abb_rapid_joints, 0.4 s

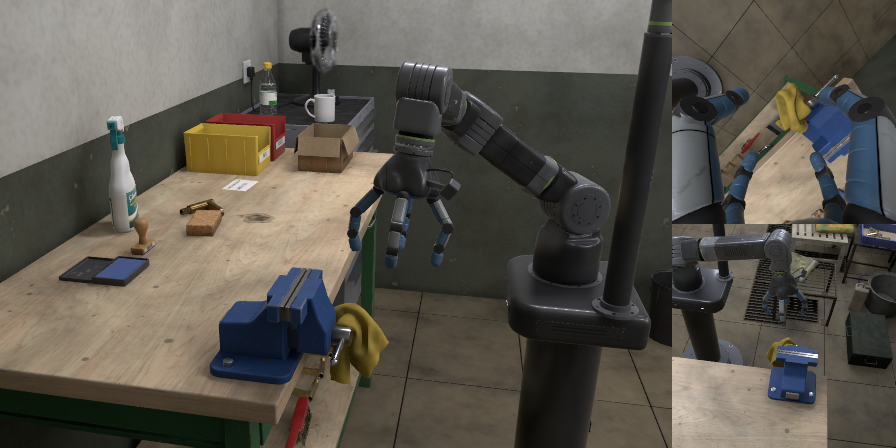R joints -20 55 88 59 117 -95 -97, 355 510 1074, 11 18 -98, 99 -1 11, 108, tips 0 -62 147, 62 0 147, 0 62 147, -62 0 147. Camera 256 1485 1472, 18 -92 -34, -98 -20 1
MoveAbsJ [-20.0,54.5,88.2,59.5,117.0,-94.9,-97.2], vmax, fine, tool0;
g_MoveTo 108.5;
Set_thumb [0.0,-62.4,147.1];
Set_index [62.2,-0.1,146.9];
Set_middle [-0.2,62.1,147.0];
Set_ring [-62.2,0.0,147.0];

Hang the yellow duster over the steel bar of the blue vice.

Stop;
